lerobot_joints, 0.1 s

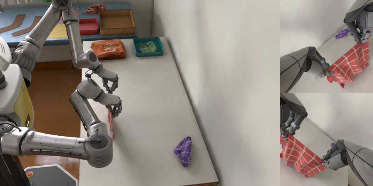R joints 83 36 -75 131 51 -97 104, 532 32 214, 0 0 -100, 100 9 0, 0, tips 18 47 135, 27 55 136, 6 56 136, -11 51 131. L joints 120 73 -133 143 39 -50 107, 531 198 213, 0 0 -100, -99 11 0, 0, tips 17 -42 135, 24 -52 135, 6 -50 135, -11 -51 131. Torso joints 675. Base. Camera 514 -995 1288, 11 73 -68, 99 -13 2
{"right_j1.pos": 83.4, "right_j2.pos": 36.1, "right_j3.pos": -75.4, "right_j4.pos": 130.9, "right_j5.pos": 51.1, "right_j6.pos": -97.5, "right_j7.pos": 104.4, "right_grip.pos": 0, "right_thumb_x.pos": 17.9, "right_thumb_y.pos": 46.9, "right_thumb_z.pos": 134.5, "right_index_x.pos": 26.7, "right_index_y.pos": 54.7, "right_index_z.pos": 135.9, "right_middle_x.pos": 6.2, "right_middle_y.pos": 55.7, "right_middle_z.pos": 136.2, "right_ring_x.pos": -11.2, "right_ring_y.pos": 51.1, "right_ring_z.pos": 131.4, "left_j1.pos": 119.6, "left_j2.pos": 73.2, "left_j3.pos": -133.2, "left_j4.pos": 143.4, "left_j5.pos": 39.3, "left_j6.pos": -50.0, "left_j7.pos": 107.1, "left_grip.pos": 0, "left_thumb_x.pos": 17.0, "left_thumb_y.pos": -41.8, "left_thumb_z.pos": 135.2, "left_index_x.pos": 24.2, "left_index_y.pos": -52.1, "left_index_z.pos": 134.9, "left_middle_x.pos": 6.0, "left_middle_y.pos": -50.2, "left_middle_z.pos": 134.9, "left_ring_x.pos": -11.4, "left_ring_y.pos": -51.2, "left_ring_z.pos": 131.3, "t1.pos": 675.1, "forward.pos": 0.0, "left.pos": 0.0, "turn_left.pos": 0.0}

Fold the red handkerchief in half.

{"right_j1.pos": 81.7, "right_j2.pos": 35.8, "right_j3.pos": -77.2, "right_j4.pos": 128.5, "right_j5.pos": 48.1, "right_j6.pos": -95.1, "right_j7.pos": 103.0, "right_grip.pos": 0, "right_thumb_x.pos": 20.7, "right_thumb_y.pos": 71.4, "right_thumb_z.pos": 123.8, "right_index_x.pos": 21.2, "right_index_y.pos": 39.0, "right_index_z.pos": 129.0, "right_middle_x.pos": 5.7, "right_middle_y.pos": 46.3, "right_middle_z.pos": 131.8, "right_ring_x.pos": -11.2, "right_ring_y.pos": 51.8, "right_ring_z.pos": 131.3, "left_j1.pos": 112.9, "left_j2.pos": 73.0, "left_j3.pos": -129.3, "left_j4.pos": 140.5, "left_j5.pos": 36.7, "left_j6.pos": -49.3, "left_j7.pos": 104.5, "left_grip.pos": 0, "left_thumb_x.pos": 20.0, "left_thumb_y.pos": -68.7, "left_thumb_z.pos": 124.3, "left_index_x.pos": 21.1, "left_index_y.pos": -38.8, "left_index_z.pos": 128.6, "left_middle_x.pos": 5.6, "left_middle_y.pos": -43.8, "left_middle_z.pos": 131.4, "left_ring_x.pos": -11.4, "left_ring_y.pos": -51.5, "left_ring_z.pos": 131.3, "t1.pos": 675.6, "forward.pos": 0.0, "left.pos": 0.0, "turn_left.pos": 0.0}
